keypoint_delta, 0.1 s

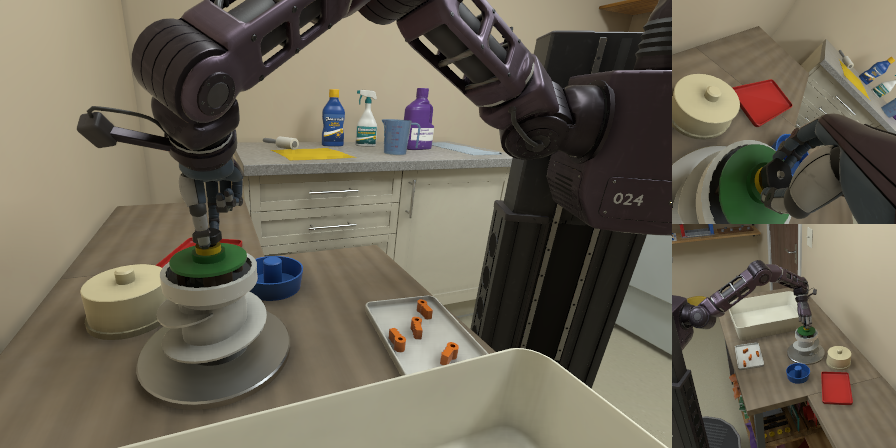R -154 161 400, 0 100 0, -22 0 97, 26, tips 13 19 104, 20 57 105, 5 59 105, -8 34 54, -18 32 48. Base. Camera 1139, 1 34 94, 100 -4 0

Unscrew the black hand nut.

R500500501503500516498500483t502522493i498488497m499490497r500500499l501500498 B500500500
